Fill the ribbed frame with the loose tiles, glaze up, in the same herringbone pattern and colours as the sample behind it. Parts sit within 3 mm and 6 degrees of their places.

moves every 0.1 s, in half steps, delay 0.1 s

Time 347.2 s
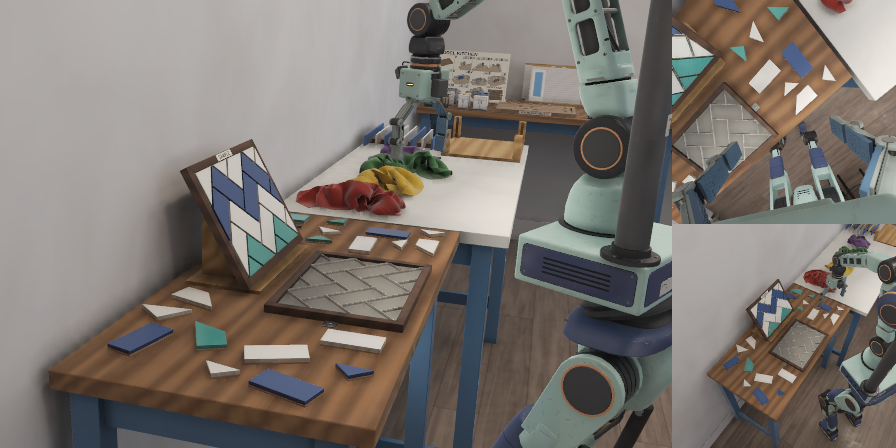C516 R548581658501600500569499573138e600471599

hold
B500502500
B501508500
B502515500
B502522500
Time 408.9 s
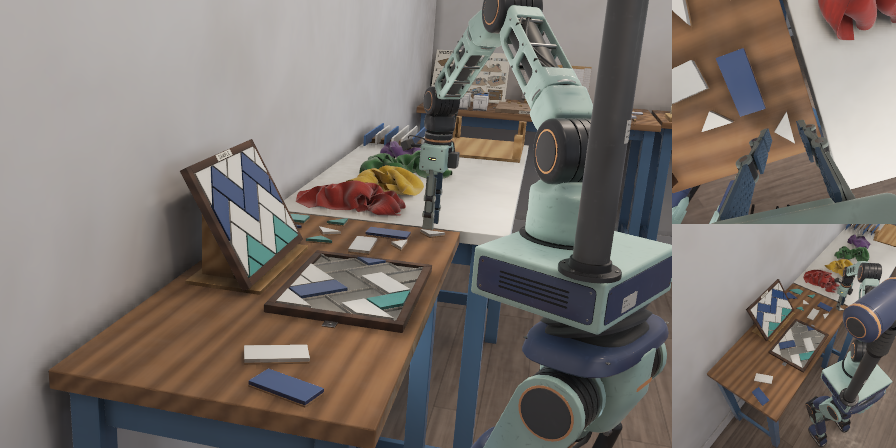C516 R564629698500600500533500594047e583505632

R501516498500500500480
hold
hold
hold
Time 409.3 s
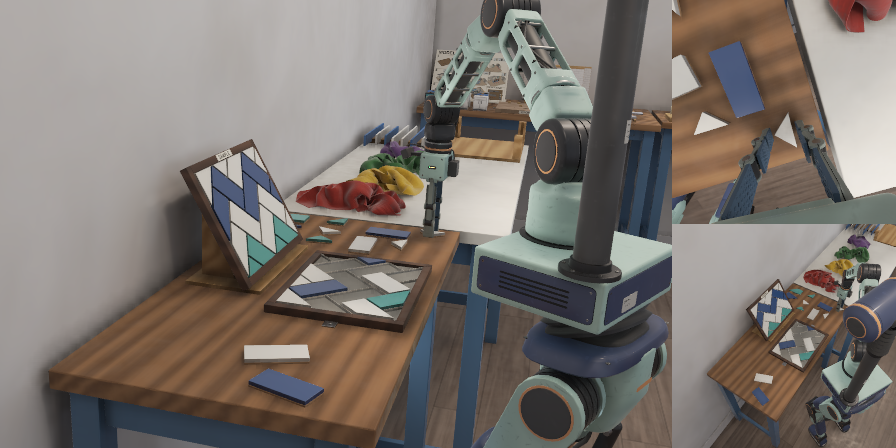C516 R564632698500600500533500594031e583506633

hold
hold
R501496498500500500494
R499480496
R496464486
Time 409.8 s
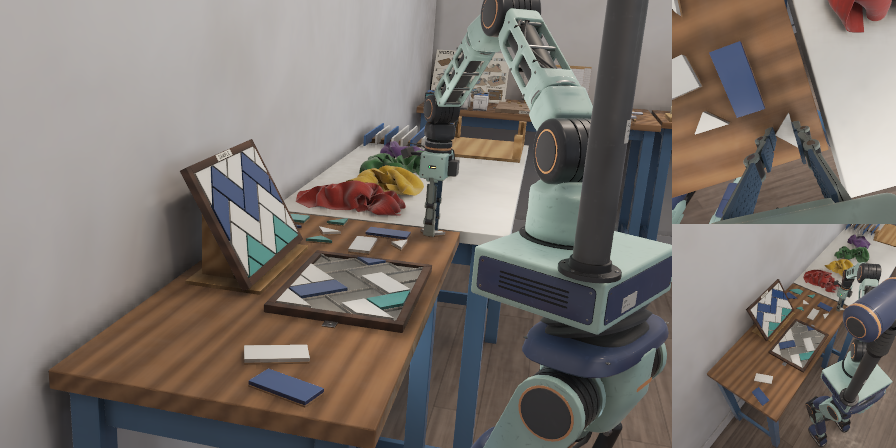C516 R564630698500600500533500594030e584504632

R488456460
R476456429500498500500
R470470404500496500500
R464486390498494499500
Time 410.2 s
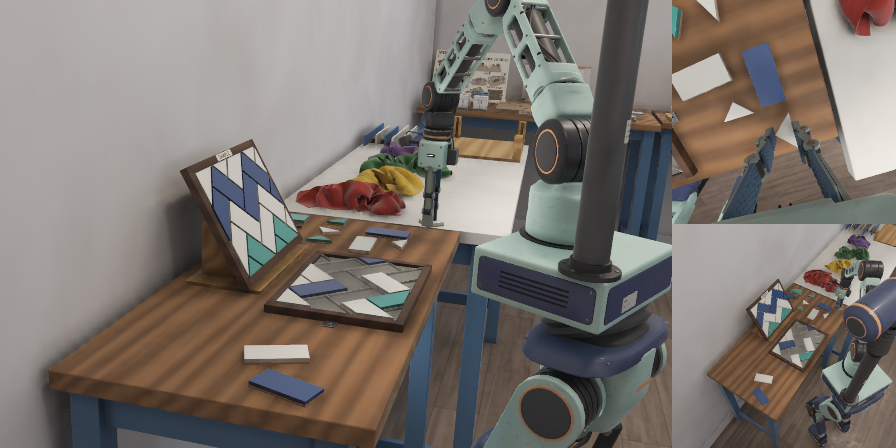C516 R559621684500600501532499595030e583493621

R463496385
R463500387498496499500
R463500387498496499500
R463500385498496499500
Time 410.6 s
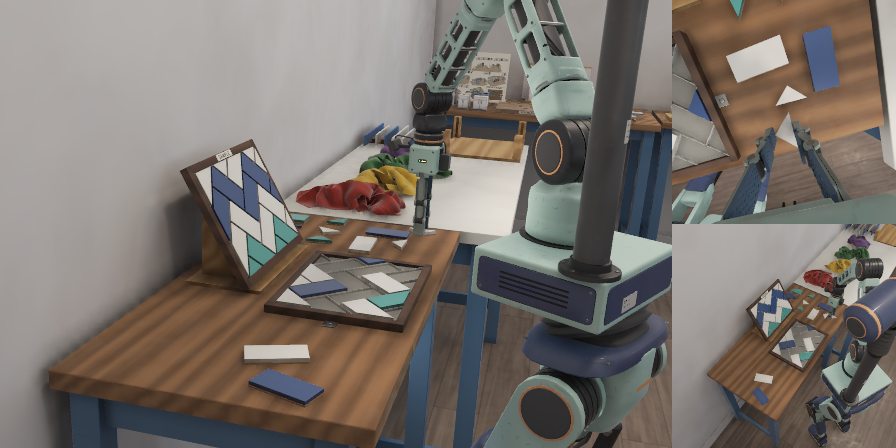C516 R550621656500600501529499596030e579484609

R465500386498496499500
R466500395498496499500
R472502411497496501500
R478506432
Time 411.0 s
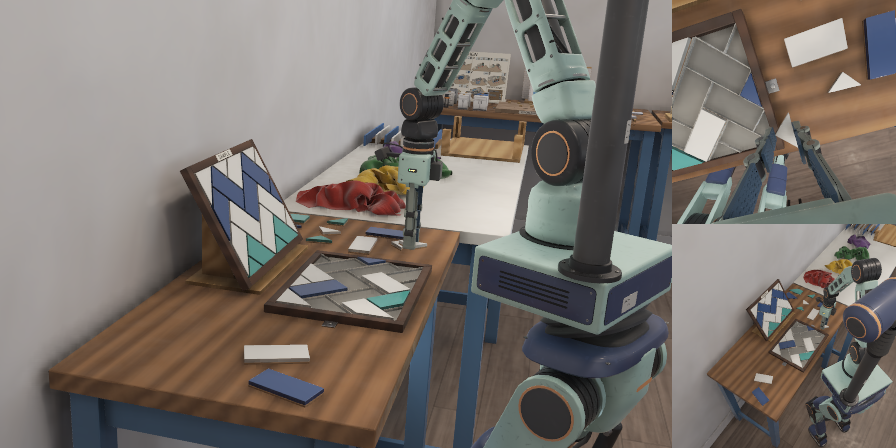C516 R544621636500600501526499597030e576478598

R488510458498498499500
R493514481
R497514495
R500510500
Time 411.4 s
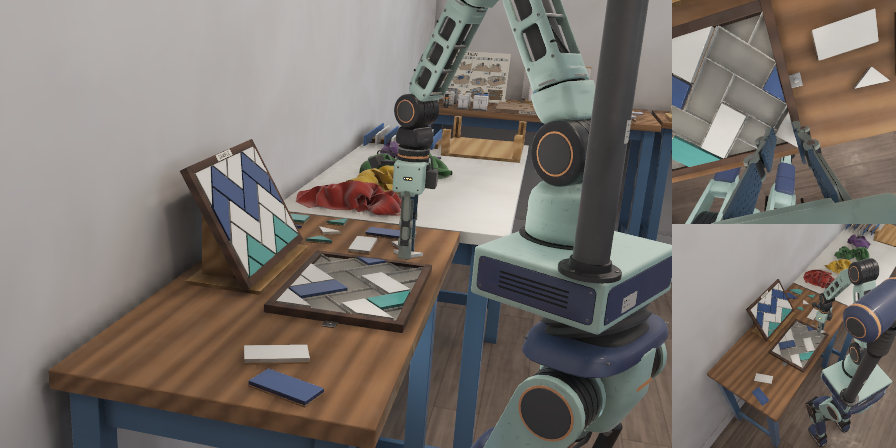C516 R542624630500600500525500597030e573479597

R500506500
hold
R500502500
hold
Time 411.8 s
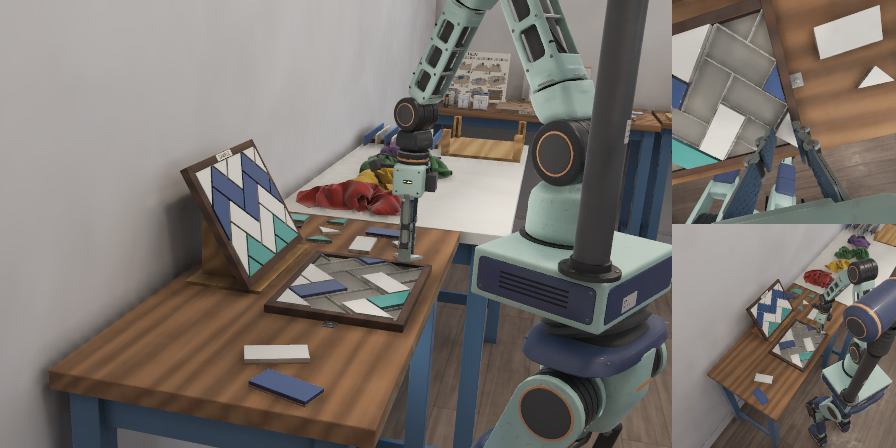C516 R542625630500600500525500597030e573479597

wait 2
R498504499
R498510499
R498514499
R500514500
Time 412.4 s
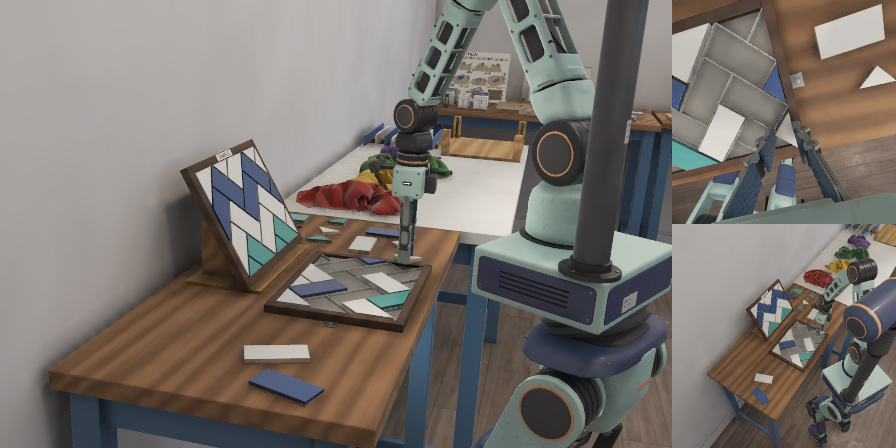C516 R542626630500600500525500597030e572480599

R500512500
R500508500500500500510
R500504500500500500509
hold
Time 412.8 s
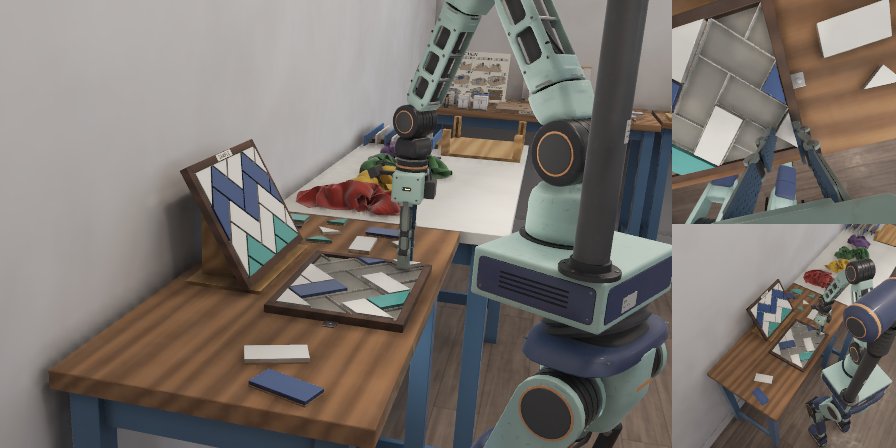C516 R542628630500600500525500597033e571481600

hold
R500496500
R500480500
R500464500
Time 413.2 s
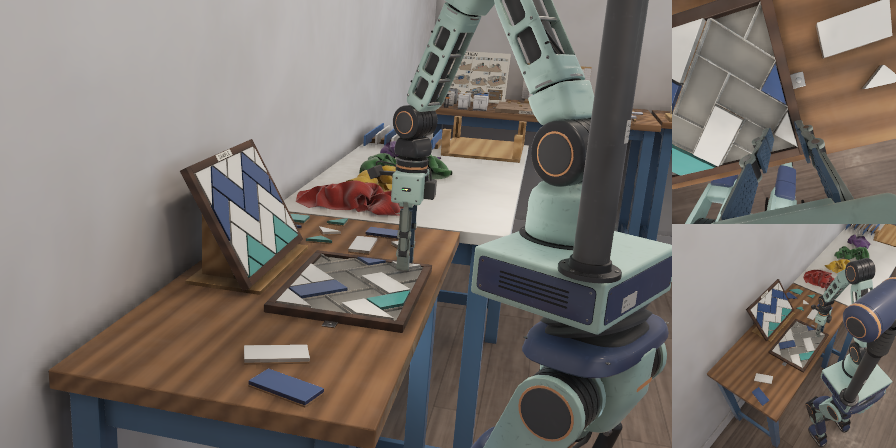C516 R542628630500600500525500597040e572480599

R500458500
R501462498
R500478500
R500494500
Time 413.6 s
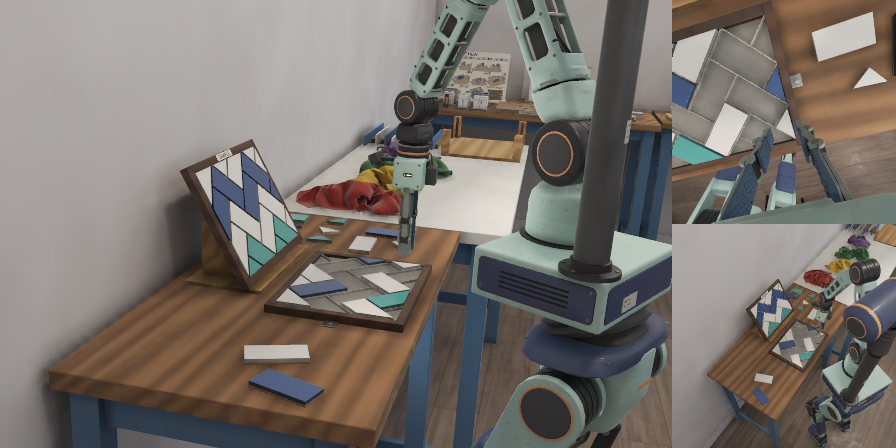C516 R542619630500600500525500597040e576477594

hold
hold
hold
B502497500
B505492500
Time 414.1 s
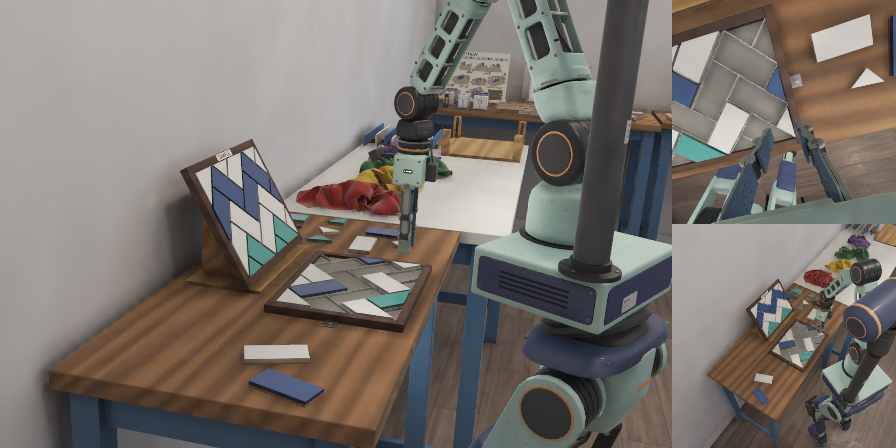C516 R542619630500600500525500597040e576477594

B508486500
B511480500
B514475500
B516472500
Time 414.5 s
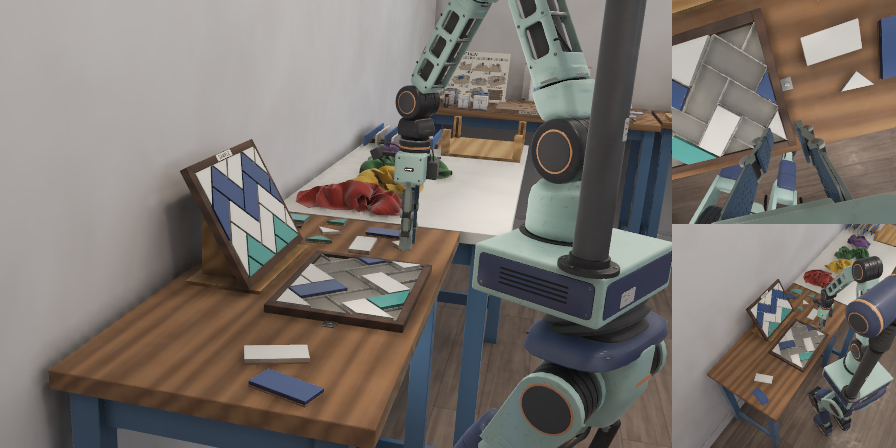C516 R544619638500600500525500597040e578477603

B517469500
B519466501
B520465501
B520465500
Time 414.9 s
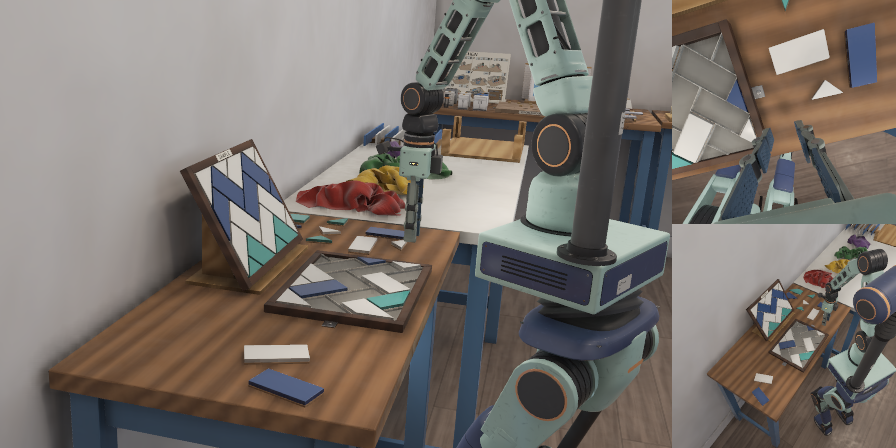C516 R548619656500600500525500597040e582477619

B519466500
B518467500
B517470500
B515473500
